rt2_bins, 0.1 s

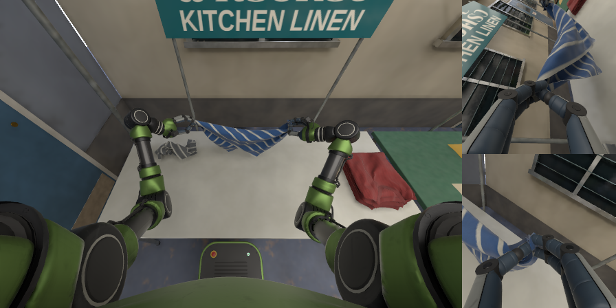R 661 -305 1149, 88 32 -34, 45 -77 45, 0, tips 0 -17 142, 12 -4 144, -12 -4 143. L 663 182 1151, 54 -82 -18, -32 0 -95, 0, tips 0 2 143, 12 4 144, -12 -4 148. Base. Head 0 55. Camera 107 -6 1678, 57 0 -82, 0 -100 0

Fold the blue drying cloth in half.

0 128 128 128 128 128 128 255 128 128 128 128 128 128 128 128 128 128 128 128 128 128 128 255 128 128 128 128 128 128 128 128 128 129 119 128 128 128
